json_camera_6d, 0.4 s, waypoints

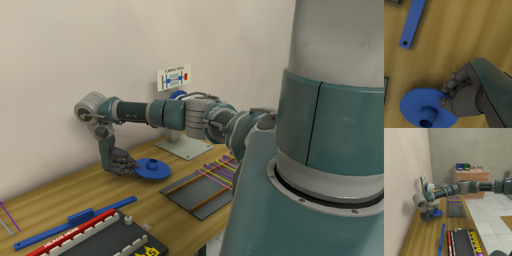R -176 120 911, 74 42 52, -55 83 12, 2, tips 15 38 126, 21 55 126, 4 55 126, -13 54 122, -28 55 109. Base. Camera 511, 0 -92 -40
{"arm": {"position": [-0.176, 0.120, 0.911], "rotation": [0.378, 0.374, -0.847, -0.551, 0.826, 0.119], "gripper": 0.002, "thumb": [0.015, 0.038, 0.126], "index": [0.021, 0.055, 0.126], "middle": [0.004, 0.055, 0.126], "ring": [-0.013, 0.054, 0.122], "little": [-0.028, 0.055, 0.109]}, "base": [0.000, 0.000, 0.000]}

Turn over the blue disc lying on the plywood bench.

{"arm": {"position": [-0.174, 0.104, 0.905], "rotation": [0.370, 0.375, -0.850, -0.624, 0.778, 0.073], "gripper": 0.000, "thumb": [0.017, 0.064, 0.114], "index": [0.020, 0.040, 0.120], "middle": [0.004, 0.050, 0.123], "ring": [-0.012, 0.048, 0.121], "little": [-0.027, 0.049, 0.109]}, "base": [0.000, 0.000, 0.000]}
